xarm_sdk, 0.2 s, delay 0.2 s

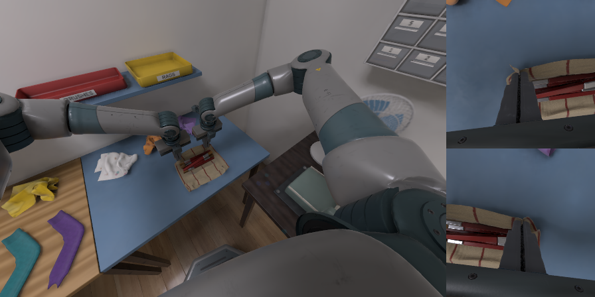R 644 -150 72, 24 5 -97, 22 -98 0, 2. L 614 2 75, 24 4 -97, 19 -98 1, 2. Base. Head -23 49. Camera 129 -31 650, 60 -25 -76, -38 -92 0
right.set_servo_cartesian([643.7, -149.7, 72.2, 179.9, -14.2, 12.5])
right.set_gripper_position(15)
left.set_servo_cartesian([614.0, 1.5, 74.9, 179.6, -14.1, 11.3])
left.set_gripper_position(12)
base.move(0.0, 0.0, 0.0)
head.move(-22.6, 49.2)

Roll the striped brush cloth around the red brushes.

right.set_servo_cartesian([640.9, -151.7, 72.9, 179.5, -16.5, 12.6])
right.set_gripper_position(29)
left.set_servo_cartesian([610.3, 2.0, 74.8, 179.8, -16.0, 11.8])
left.set_gripper_position(5)
